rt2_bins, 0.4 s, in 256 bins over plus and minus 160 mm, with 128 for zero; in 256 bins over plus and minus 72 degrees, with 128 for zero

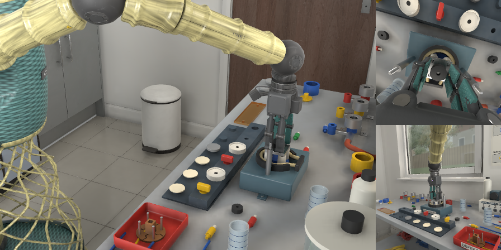R 901 -300 119, 0 0 -100, 45 89 0, 44. Camera 680 -1482 747, -1 90 -45, 100 2 1

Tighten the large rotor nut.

0 128 128 128 128 128 130 198
